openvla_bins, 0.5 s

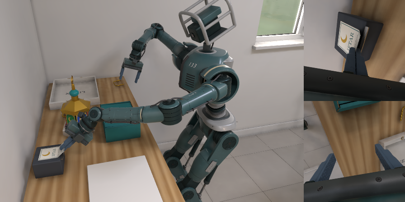R -141 -132 1510, -30 89 35, -91 -17 -37, 88. L -373 197 1055, -72 68 13, 65 60 47, 0. Base. Camera 754, 0 -89 -45

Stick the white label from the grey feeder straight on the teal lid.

128 128 128 128 128 128 203 153 75 113 128 128 128 0 128 128 128
